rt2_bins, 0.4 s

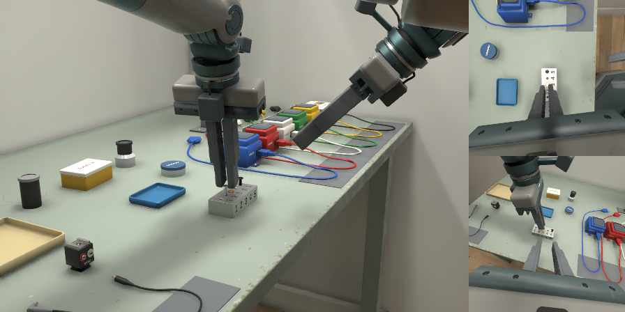R 547 137 844, 50 50 -71, 70 -71 0, 28. L 613 240 773, 17 -16 -97, -71 -71 -1, 9. Camera -101 579 1041, 86 -42 -28, -44 -90 0

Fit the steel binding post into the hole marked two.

0 128 128 128 128 128 128 200 128 128 123 128 128 128 255
